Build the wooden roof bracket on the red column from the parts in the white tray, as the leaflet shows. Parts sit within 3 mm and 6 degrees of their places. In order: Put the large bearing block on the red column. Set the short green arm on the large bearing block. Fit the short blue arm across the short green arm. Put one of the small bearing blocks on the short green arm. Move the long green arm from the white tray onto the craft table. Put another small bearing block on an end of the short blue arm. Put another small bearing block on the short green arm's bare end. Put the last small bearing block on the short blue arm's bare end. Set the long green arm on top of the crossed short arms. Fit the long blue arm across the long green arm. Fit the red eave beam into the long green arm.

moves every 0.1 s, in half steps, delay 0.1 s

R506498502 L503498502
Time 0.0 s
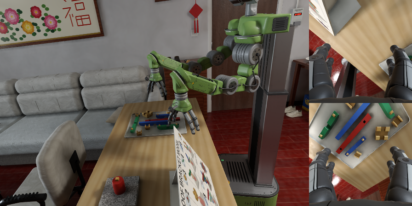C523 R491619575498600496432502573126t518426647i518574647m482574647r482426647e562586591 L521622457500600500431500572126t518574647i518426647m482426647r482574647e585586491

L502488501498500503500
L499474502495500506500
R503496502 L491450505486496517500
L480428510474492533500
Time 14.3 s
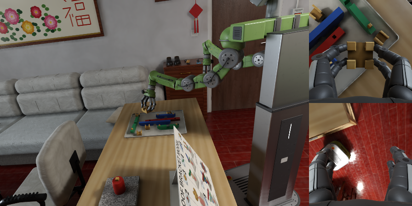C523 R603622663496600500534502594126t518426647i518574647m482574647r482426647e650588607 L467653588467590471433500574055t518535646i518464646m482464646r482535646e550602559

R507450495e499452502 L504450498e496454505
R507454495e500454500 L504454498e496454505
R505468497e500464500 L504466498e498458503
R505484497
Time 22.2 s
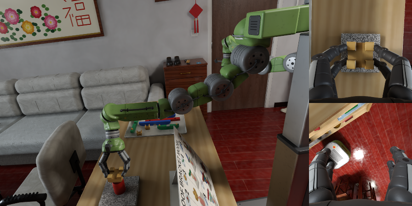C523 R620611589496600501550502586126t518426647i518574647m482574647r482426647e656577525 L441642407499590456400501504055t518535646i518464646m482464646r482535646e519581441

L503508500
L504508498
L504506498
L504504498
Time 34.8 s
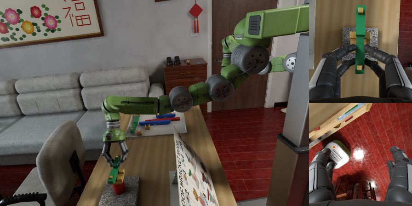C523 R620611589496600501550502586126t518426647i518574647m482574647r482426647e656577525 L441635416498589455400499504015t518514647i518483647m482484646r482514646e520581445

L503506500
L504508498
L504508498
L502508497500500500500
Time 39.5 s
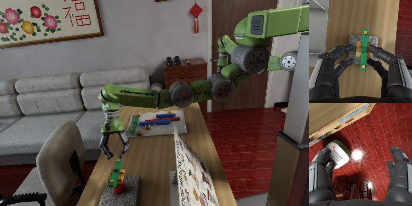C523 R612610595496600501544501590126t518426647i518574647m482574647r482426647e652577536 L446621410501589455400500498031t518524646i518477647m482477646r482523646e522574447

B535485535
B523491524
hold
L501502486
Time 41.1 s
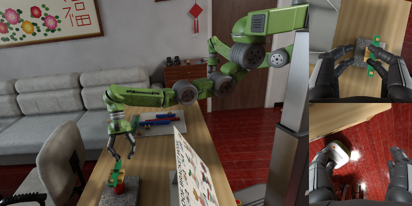C523 R599611608496600500535501594126t518426647i518574647m482574647r482426647e646577552 L454621409503589455401498489027t518523646i518480646m482478646r482522646e528578452

L512516595498528516500t500501501i500496501m500498501r500502501
L515520611499534517500
L518522616500536516500i500497501
L522524618502536514500
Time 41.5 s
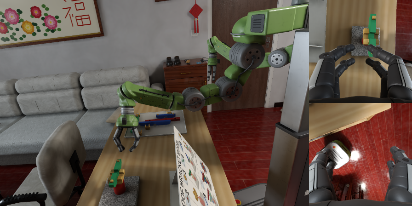C523 R599611609496600500535502594126t518426647i518574647m482574647r482426647e646577552 L455624429483588455402487511028t518522647i518478646m482479646r482522646e541594462

L523522617502536514500m500499500
L526522617502536514500
L528522616503536512500
L531522616503536510500
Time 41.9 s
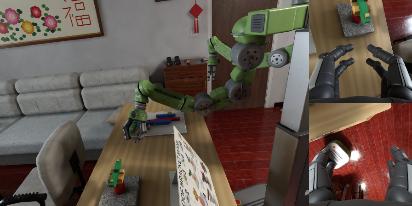C523 R599611608496600500535502594126t518426647i518574647m482574647r482426647e646577552 L458629452465585461408478533029t518522647i518477647m482478646r482522646e552602469

L534524616503538510500
L536524612504538508500
L539522612505538507500
L540520610505538504500
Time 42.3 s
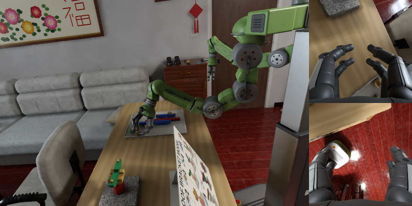C523 R599611608496600500535502594126t518426647i518574647m482574647r482426647e646577552 L464634477451583474422471556029t518522647i518477647m482478646r482522646e565610473

L543522610504536501500
L546522610503536500500
L549522609504538498500
L551522606504538495500
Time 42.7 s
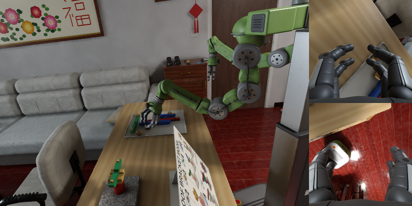C523 R599611608496600500535502594126t518426647i518574647m482574647r482426647e646577551 L473638501444582490440469574029t518522647i518477647m482478646r482522646e573613476

L553520605502538491500
L554518606499538489500
L557518606497536488500
L561520604495536486500
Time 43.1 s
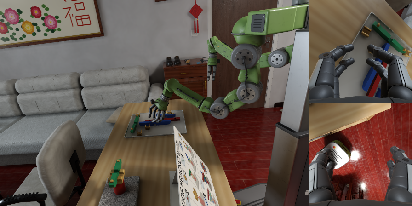C523 R599611608496600500535502594126t518426647i518574647m482574647r482426647e646577551 L483643524448585505461471587029t518522647i518477647m482478646r482522646e576614479

L562518602492536484500
L563520601489536481500
L563520601488534480500
L566520597486534479500
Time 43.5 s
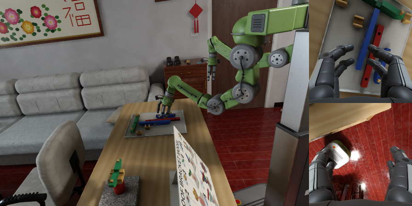C523 R599611608496600500535501594126t518426647i518574647m482574647r482426647e646577551 L496648546460591511482480596029t518522647i518477647m482478646r482522646e574611487

L567522593484532478500
L561522581483528479500
L551522565484522482500
L534518542487516487500
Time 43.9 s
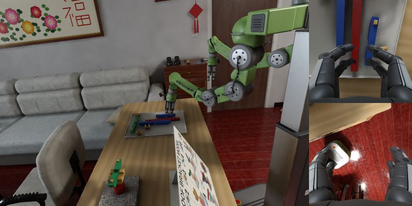C523 R599611609496600500535501594126t518426647i518574647m482574647r482426647e646577551 L510653566477597507502493600029t518522647i518477647m482478646r482522646e570605501

L518514522492508491500
L509508507
hold
L502498497
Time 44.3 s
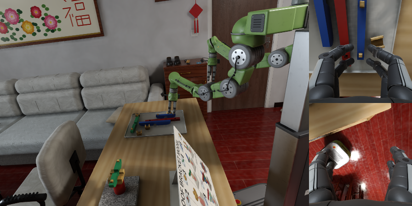C523 R599611609496600500535502594126t518426647i518574647m482574647r482426647e646577551 L514657573484599501509500600029t518522647i518477647m482478646r482522646e568601508

hold
L501498498500502500500
hold
L501504498
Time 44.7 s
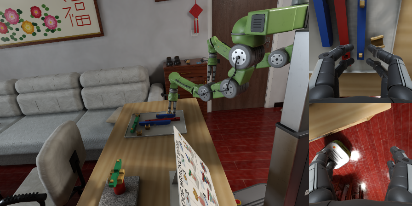C523 R599611608496600500535502594126t518426647i518574647m482574647r482426647e646577551 L514657573484599501510500600029t518522647i518477647m482478646r482522646e568601508

L501514498
L501524498
L500530500
L501528498
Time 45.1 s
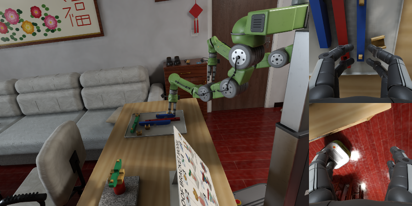C523 R599611608496600500535502594126t518426647i518574647m482574647r482426647e646577551 L514660573484599501510500600029t518522647i518477647m482478646r482522646e568602508

L503520500
L502510497
L504502498
hold
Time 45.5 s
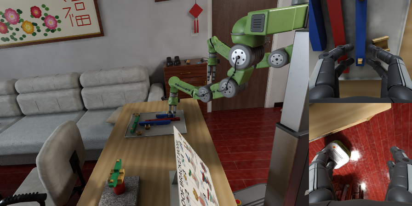C523 R599611609496600500535502594126t518426647i518574647m482574647r482426647e646577551 L514665573484599501510500600029t518522647i518477647m482478646r482522646e568603508

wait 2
L501498498
hold
L500498500
hold
L501496498
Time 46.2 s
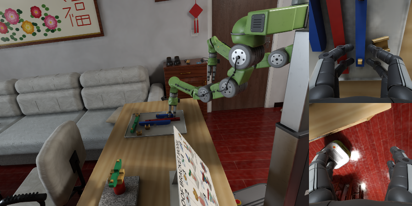C523 R599611608496600500535502594126t518426647i518574647m482574647r482426647e646577551 L514665573484599501510500600029t518522647i518477647m482478646r482522646e568603508

hold
hold
Lt500497500i500503500m500502500r500498500
Lt500495500i500505500m500505500r500495500
Lt500495500i500505500
